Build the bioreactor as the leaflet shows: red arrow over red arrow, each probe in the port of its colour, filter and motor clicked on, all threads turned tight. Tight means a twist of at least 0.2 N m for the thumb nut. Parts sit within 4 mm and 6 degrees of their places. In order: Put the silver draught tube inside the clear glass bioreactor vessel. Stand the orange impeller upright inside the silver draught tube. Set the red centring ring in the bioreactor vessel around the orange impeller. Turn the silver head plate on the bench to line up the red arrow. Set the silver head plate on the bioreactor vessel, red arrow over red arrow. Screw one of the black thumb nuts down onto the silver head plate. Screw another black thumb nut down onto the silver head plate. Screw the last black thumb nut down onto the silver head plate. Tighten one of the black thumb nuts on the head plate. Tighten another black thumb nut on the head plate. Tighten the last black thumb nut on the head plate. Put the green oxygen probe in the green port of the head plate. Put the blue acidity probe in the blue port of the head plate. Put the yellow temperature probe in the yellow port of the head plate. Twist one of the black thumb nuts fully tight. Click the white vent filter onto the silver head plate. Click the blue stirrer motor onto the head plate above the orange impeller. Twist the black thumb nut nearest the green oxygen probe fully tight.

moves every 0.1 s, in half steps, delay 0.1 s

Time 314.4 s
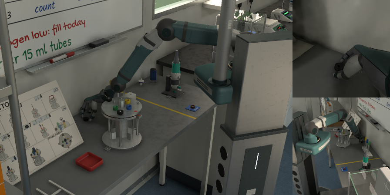C527 R431734659470588464423500564023t515520625i515573625m506544574e525619654

hold
Rt500506500i500496500
hold
hold
Rt500505500i500496500
Rt500504500
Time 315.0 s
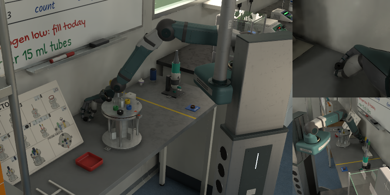C527 R431734659470588464423500564016t516526625i516570625m506544574e525619654

Rt500505500i500496500
Rt500503499i500498500
Rt500509497i501491498m500500498
Rt501516495i502484495m500500497
Rt501518494i502481494m500500497
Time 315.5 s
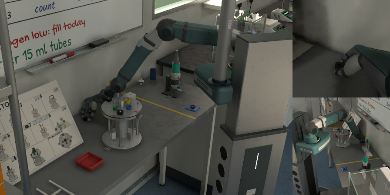C527 R431734659470588464423500564012t516529624i516568625m506544574e525619654

Rt502518494i502481494m500500497
Rm500500497
Rm500500497
Rm500500497
hold
R500496500m500500497
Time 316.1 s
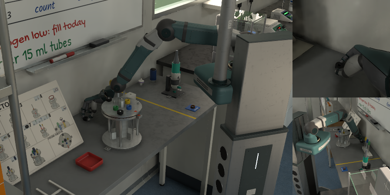C527 R431734659470588464423500564010t515531624i515567625m506544568e525619654

R502476500
R504450499
R510420498t503517495m500500497
R519402494
R533396489
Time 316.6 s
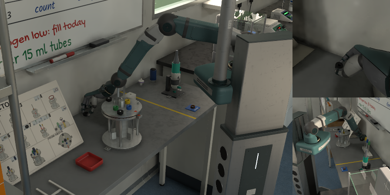C527 R431727659470588464423500564010t515531624i515567625m506544565e526611654

R544396485500498498500
R559404480
R568412474500496500500
R579422468500496500500
R587430464500496498500
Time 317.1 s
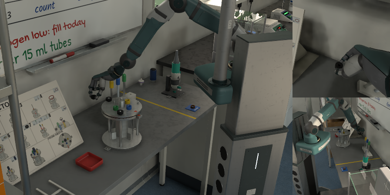C527 R444700655470588464422499563010t515530624i515567625m506544563e537585652

R592440461500494498500
R596450459500494498500
R598460452500492498500
R598466448500490498500
R599474442500488500500
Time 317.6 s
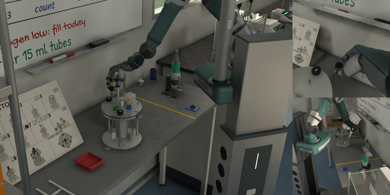C527 R467685645472588462419500559010t515530624i515567625m506544563e553566647

R598482438500488500500
R593492433500486498500
R582500429500484498500
R559516437500484498500
R535526450500488500500
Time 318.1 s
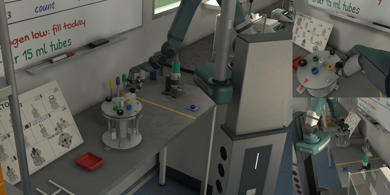C527 R491681630476588459413500549010t515530624i515567625m506544563e566556641

R513520471
R504508487
hold
R502500498500500498500
hold
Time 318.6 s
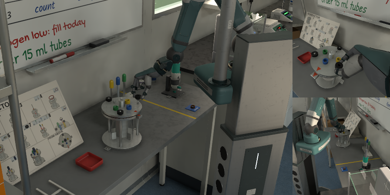C527 R495685624479588458410500545010t515530624i515567625m506544563e564557639

R500500500500500500500
hold
hold
R500508500498500502500
R500516500499500506500
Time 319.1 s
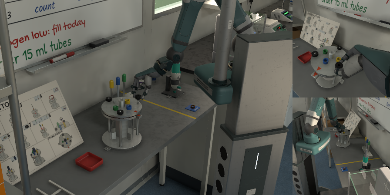C527 R495685624479588458410500545010t515530624i515567625m506544563e564557639

R500524500
R500524500t501517495m500501500
R500516500
hold
hold
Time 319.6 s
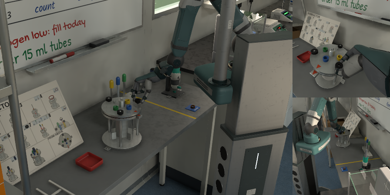C527 R495689624477588458411498545010t515530624i515566625m506545563e559561638

Rt501513496i502486496
Rt500504499i501495499
Rt500499500i500501500
Rt500497500i500503500
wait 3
Rt500497500i500499500m500499504
Rm500498507
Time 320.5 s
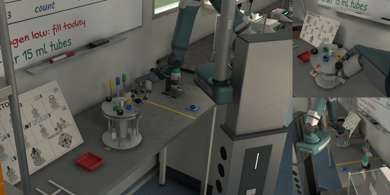C527 R495690624477588458411498545015t515527624i515570625m506545563e559561638

Rm500498508
Ri500500501m500500506
R500500500502498500500m500500502
R496498499511490492500m500501502
R492496500522480486500m500500502
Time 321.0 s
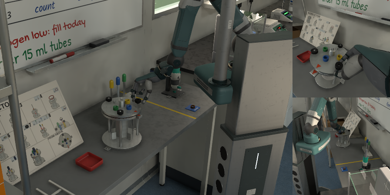C527 R495690624478588458410498544017t514525624i515570626m507543571e559561638

R491494498528470486500
R493496495533464489500m500500502
R495496495533460491500
R497496495531458494500
R499498494532458496500
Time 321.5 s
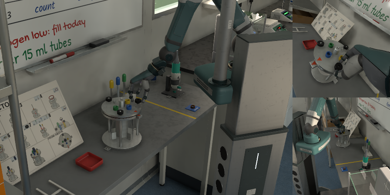C527 R494689624497598480401500515017t515524624i515570626m507543574e562559638

R498500492531456500500
R500500492529456502500
R501500494529456504500
R503498493530458506500
R503500493528456509500
